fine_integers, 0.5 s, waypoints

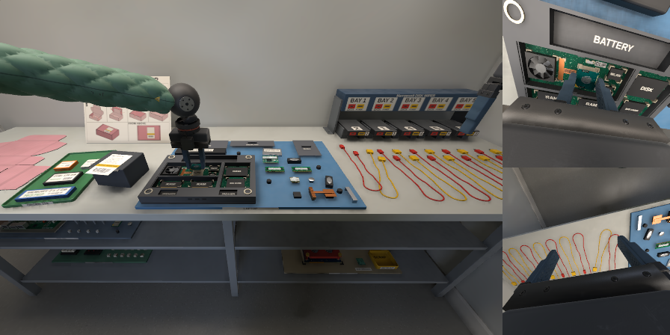R 525 -511 1104, 0 0 -100, 0 100 0, 110. L 685 183 909, 0 0 -100, 0 -100 0, 37. Head 0 33. Camera 148 -2 1257, 83 0 -56, 0 -100 0
52456,-51096,110355,32,-31390,-35,11000,68520,18350,90896,31403,-35,-3,3692,10,5842

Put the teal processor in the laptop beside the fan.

52437,-51113,110351,35,-31393,-42,11000,68431,18304,89904,31401,-40,1,3092,7,5842
